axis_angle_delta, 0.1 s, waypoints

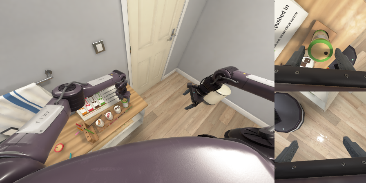R 386 -419 250, 9 25 -96, 94 -34 0, 110. L 545 24 133, 0 0 -100, -49 -87 0, 72. Base. Camera 127 -16 832, 57 -10 -82, -18 -98 0

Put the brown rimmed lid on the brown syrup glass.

right position: 0.0 0.0 -0.1
left position: 0.0 0.0 0.0; rotation: 0.88 -0.24 0.40 0.2
base: 0.0 -0.1 0.0
